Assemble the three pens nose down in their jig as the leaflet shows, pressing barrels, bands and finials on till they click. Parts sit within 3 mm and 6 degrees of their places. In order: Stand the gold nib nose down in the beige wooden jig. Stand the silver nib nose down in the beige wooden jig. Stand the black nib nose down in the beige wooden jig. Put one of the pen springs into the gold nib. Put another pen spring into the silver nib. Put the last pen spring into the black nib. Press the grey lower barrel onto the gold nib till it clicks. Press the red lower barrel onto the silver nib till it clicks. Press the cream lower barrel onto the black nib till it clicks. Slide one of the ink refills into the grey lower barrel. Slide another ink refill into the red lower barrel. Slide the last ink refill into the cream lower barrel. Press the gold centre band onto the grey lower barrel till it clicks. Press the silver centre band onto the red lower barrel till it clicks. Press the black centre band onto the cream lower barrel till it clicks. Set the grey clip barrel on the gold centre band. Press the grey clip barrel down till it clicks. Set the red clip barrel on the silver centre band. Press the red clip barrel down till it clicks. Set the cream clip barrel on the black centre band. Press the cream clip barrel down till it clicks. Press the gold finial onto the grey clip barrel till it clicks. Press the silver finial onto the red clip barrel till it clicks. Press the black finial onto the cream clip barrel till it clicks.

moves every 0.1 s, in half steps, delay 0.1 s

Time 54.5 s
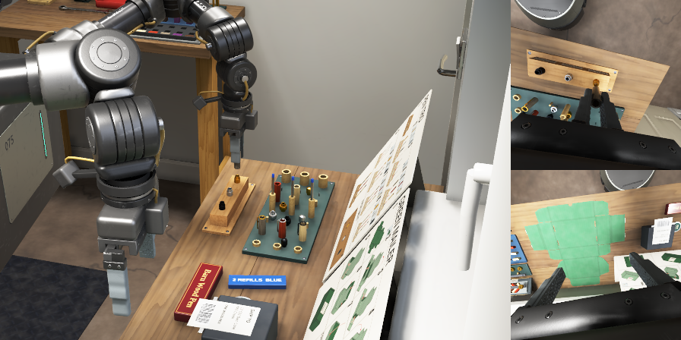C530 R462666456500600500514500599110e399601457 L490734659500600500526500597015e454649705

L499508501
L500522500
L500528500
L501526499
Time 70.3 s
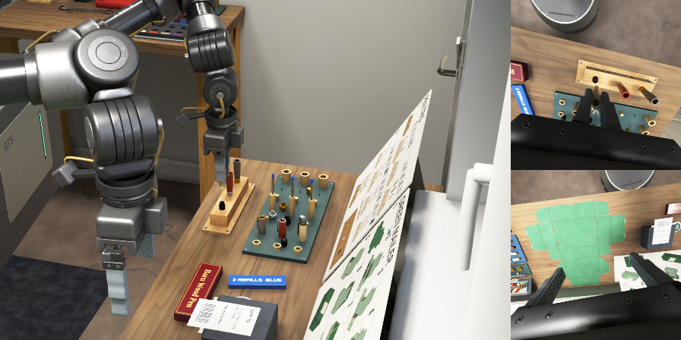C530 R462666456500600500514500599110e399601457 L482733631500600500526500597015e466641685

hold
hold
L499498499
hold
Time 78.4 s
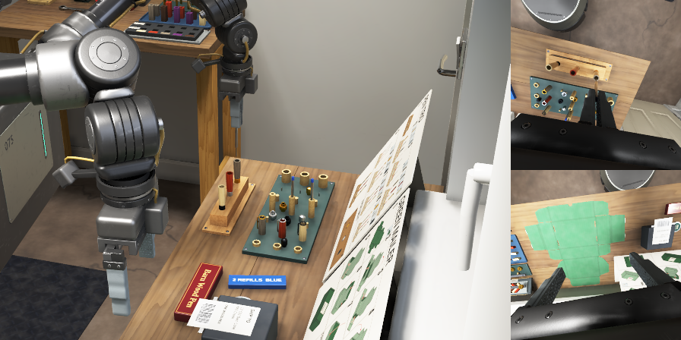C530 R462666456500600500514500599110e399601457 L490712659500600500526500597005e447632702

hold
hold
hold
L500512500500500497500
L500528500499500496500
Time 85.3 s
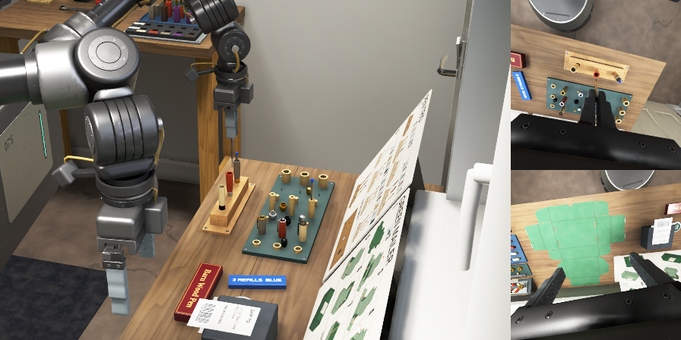C530 R462666456500600500514500599110e399601457 L486712645500600500526500597005e453629695

hold
hold
hold
L497514500499500499500
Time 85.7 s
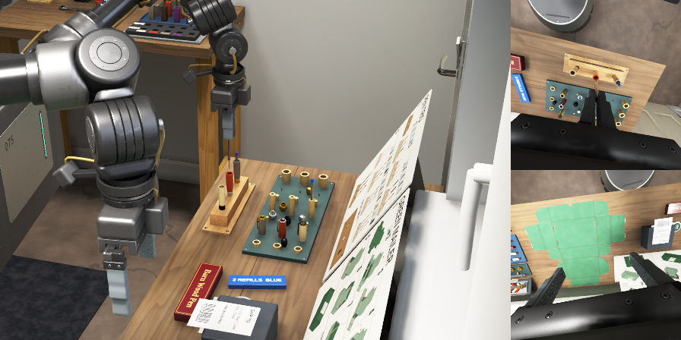C530 R462666456500600500514500599110e399601457 L486713645500600500526500597005e453629695

L497528500499500496500
L499542501
L500548500
L500548500
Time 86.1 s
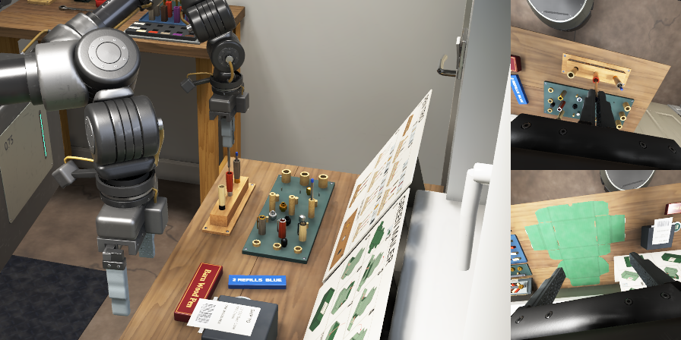C530 R462666456500600500514500599110e399601457 L486720645502600500526500597005e454634696

L500544500
L500536500e510516499
L500534500e510514499
L500532500e510514499
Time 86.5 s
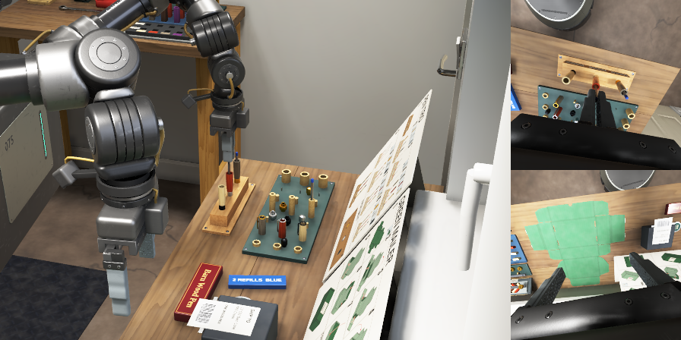C530 R462666456500600500514500599110e399601457 L486729645502600500526500597005e457638696

L500532500
L500526500
L500520500
L500510500
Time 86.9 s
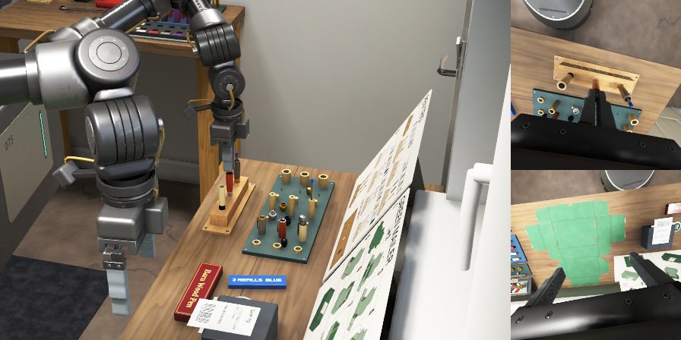C530 R462666456500600500514500599110e399601457 L486734645502600500526500597005e459641696

hold
hold
L499500499500500500510
hold
L500500500
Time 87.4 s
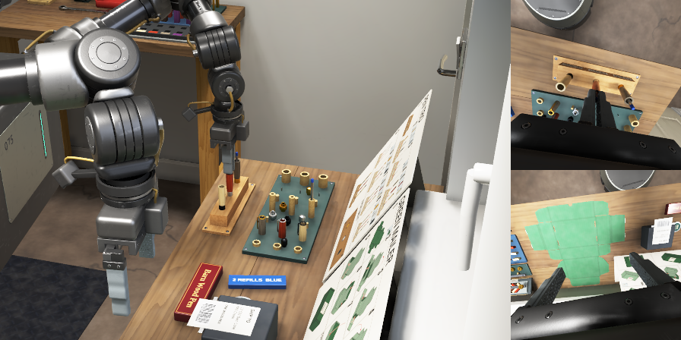C530 R462666456500600500514500599110e399601457 L486734645502600500526500597015e459641696

hold
L500496500
L500478500
L506460497
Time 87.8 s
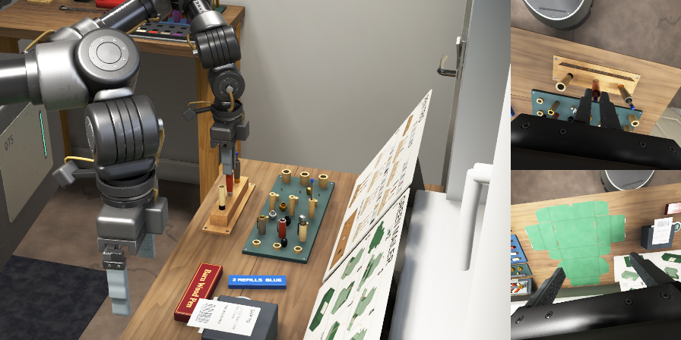C530 R462666456500600500514500599110e399601457 L486731645502600499526500597015e459640696

L534454492
L569460482500500503500
L599476475e537482435
L612492471e547490422
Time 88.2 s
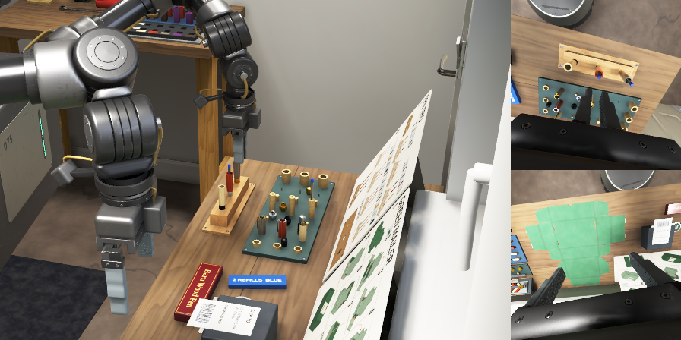C530 R462666456500600500514500599110e399601457 L501725641500600499526501597015e462636689

L615500471e550500417
L613500472501500499503
L609502474
L599506475
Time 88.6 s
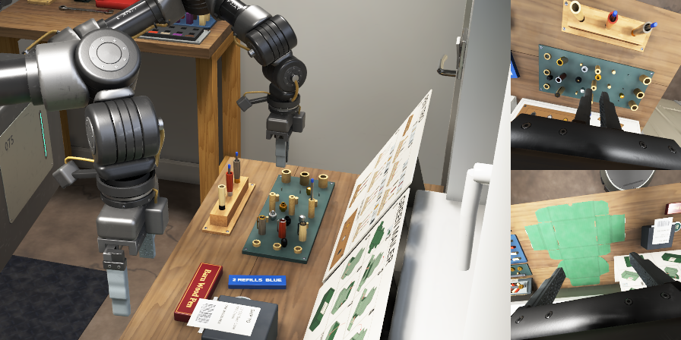C530 R462666456500600500514500599110e399601457 L520725636500600500526500597018e472637671

L575512482500500500500
L551516489
L525512497
hold
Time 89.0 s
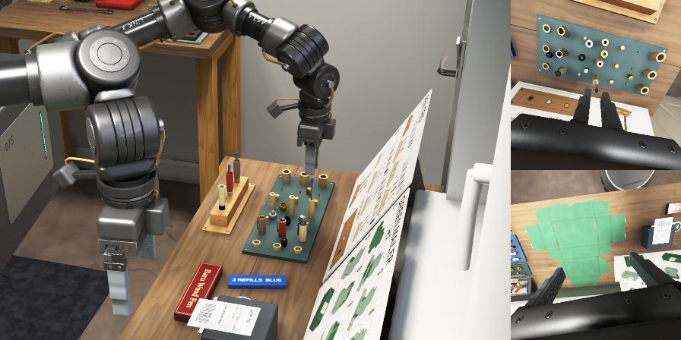C530 R462666456500600500514500599110e399601457 L532727633499600500526501597018e477642659

hold
hold
hold
L500518500
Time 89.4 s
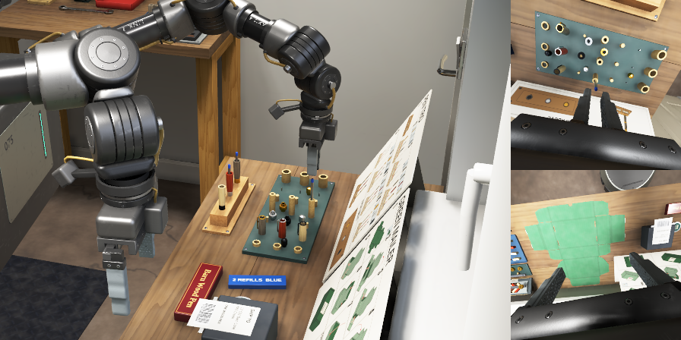C530 R462666456500600500514500599110e399601457 L532727633500600500526500597018e477642660

L497534500
L497544500
L499540501
L500526503
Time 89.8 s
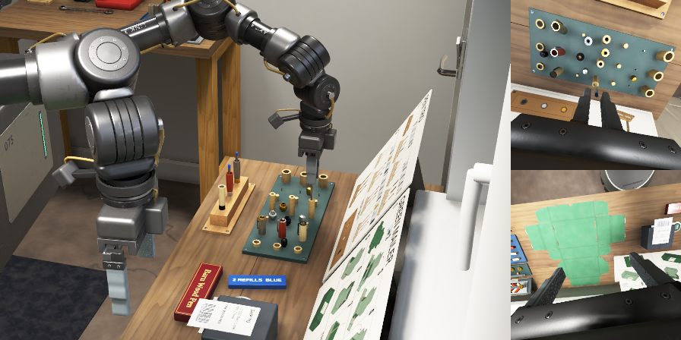C530 R462666456500600500514500599110e399601457 L532735633500600500526500597018e478646661

L499512501
hold
hold
L500500500500500500482
hold
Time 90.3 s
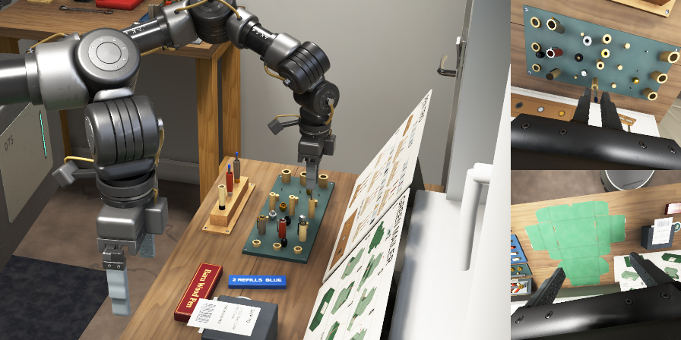C530 R462666456500600500514500599110e399601457 L532736633500600500526500597018e479647661

hold
hold
L500496500
L500480500
